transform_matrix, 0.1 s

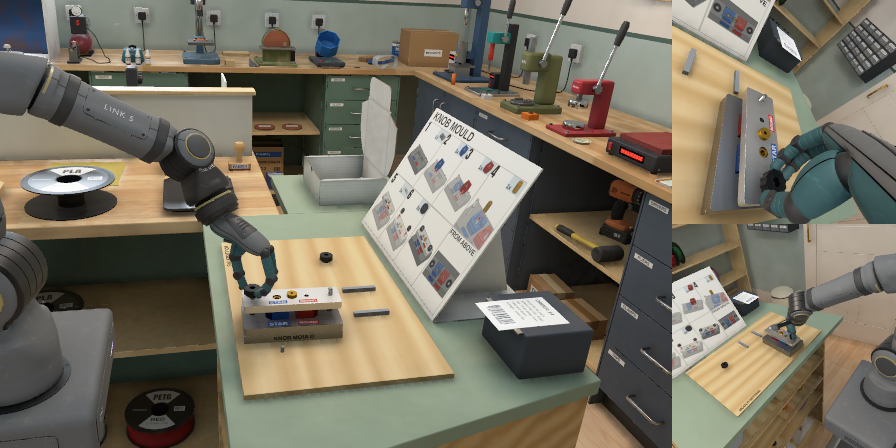R 397 31 944, -1 0 -100, 76 -65 0, 19, tips 13 24 104, 20 55 105, 6 56 105. Base. Camera 305 -785 1398, 24 89 -39, 97 -23 5
matrix: 0.647 0.762 -0.007 0.397 0.762 -0.647 -0.002 0.031 -0.006 -0.004 -1.000 0.944; gripper: 0.019; thumb: 0.013 0.024 0.104; index: 0.020 0.055 0.105; middle: 0.006 0.056 0.105
base: 0.000 0.000 0.000

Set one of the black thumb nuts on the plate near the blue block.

matrix: 0.965 0.261 0.006 0.397 0.261 -0.965 0.002 0.030 0.006 0.000 -1.000 0.944; gripper: 0.004; thumb: 0.014 0.040 0.099; index: 0.019 0.048 0.103; middle: 0.005 0.046 0.102
